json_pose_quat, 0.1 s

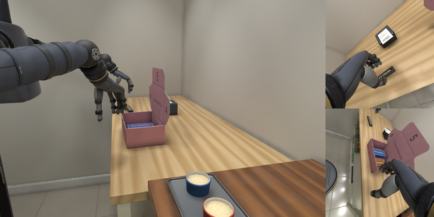R 402 -214 169, 0 0 -100, 57 82 0, 72, tips 15 3 125, 21 91 125, 4 90 125, -12 91 122, -28 90 109. L 508 405 142, 0 -1 -100, -100 3 0, 46, tips 15 -16 124, 21 -77 125, 4 -78 125, -12 -78 121, -27 -80 109. Base. Camera 404 -914 357, 25 94 -25, 96 -26 0
{"right": {"position": [0.402, -0.214, 0.169], "rotation": [0.002, -0.300, -0.954, 0.000], "gripper": 0.072, "thumb": [0.015, 0.003, 0.125], "index": [0.021, 0.091, 0.125], "middle": [0.004, 0.090, 0.125], "ring": [-0.012, 0.091, 0.122], "little": [-0.028, 0.090, 0.109]}, "left": {"position": [0.508, 0.405, 0.142], "rotation": [0.003, 0.695, -0.719, 0.001], "gripper": 0.046, "thumb": [0.015, -0.016, 0.124], "index": [0.021, -0.077, 0.125], "middle": [0.004, -0.078, 0.125], "ring": [-0.012, -0.078, 0.121], "little": [-0.027, -0.080, 0.109]}, "base": [0.000, 0.000, 0.000]}

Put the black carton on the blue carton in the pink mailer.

{"right": {"index": [0.021, 0.090, 0.125], "ring": [-0.012, 0.092, 0.122], "little": [-0.028, 0.092, 0.108]}, "left": {"position": [0.529, 0.441, 0.116], "rotation": [-0.001, 0.726, -0.687, 0.000], "thumb": [0.015, -0.016, 0.125], "index": [0.021, -0.078, 0.125], "ring": [-0.012, -0.079, 0.121]}}
